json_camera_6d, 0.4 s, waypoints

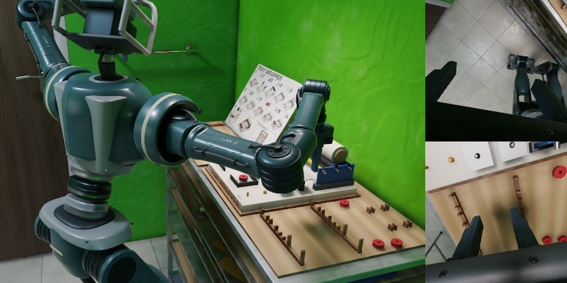R 250 71 1138, -3 93 37, 96 -8 28, 41. L -373 -327 1625, -3 93 37, 75 26 -60, 110. Base. Camera 640, 3 -93 -37
{"right": {"position": [0.250, 0.071, 1.138], "rotation": [-0.292, -0.360, 0.886, 0.956, -0.082, 0.282], "gripper": 0.041}, "left": {"position": [-0.373, -0.327, 1.625], "rotation": [0.657, -0.266, 0.706, 0.754, 0.264, -0.602], "gripper": 0.110}, "base": [0.000, 0.000, 0.000]}

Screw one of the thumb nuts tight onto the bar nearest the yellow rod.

{"right": {"position": [0.367, 0.127, 1.214], "rotation": [-0.699, -0.287, 0.655, 0.714, -0.243, 0.656], "gripper": 0.039}, "left": {"position": [-0.373, -0.328, 1.625], "rotation": [0.657, -0.265, 0.706, 0.754, 0.264, -0.602], "gripper": 0.110}, "base": [0.000, 0.000, 0.000]}
